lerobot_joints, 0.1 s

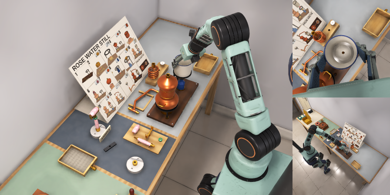R joints 27 32 -24 106 45 21 137, 462 -432 195, 37 -32 -88, -66 -75 0, 88. Torso joints 344. Base. Camera 81 645 1167, 33 -59 -74, -88 -47 -1
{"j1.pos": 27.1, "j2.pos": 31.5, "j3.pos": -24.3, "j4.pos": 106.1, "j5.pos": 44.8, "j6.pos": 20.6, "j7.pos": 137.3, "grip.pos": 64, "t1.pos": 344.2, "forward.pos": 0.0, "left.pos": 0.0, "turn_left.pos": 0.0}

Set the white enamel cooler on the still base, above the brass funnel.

{"j1.pos": 26.4, "j2.pos": 31.8, "j3.pos": -25.0, "j4.pos": 106.0, "j5.pos": 44.3, "j6.pos": 20.7, "j7.pos": 137.9, "grip.pos": 79, "t1.pos": 344.2, "forward.pos": 0.0, "left.pos": -0.1, "turn_left.pos": 0.0}
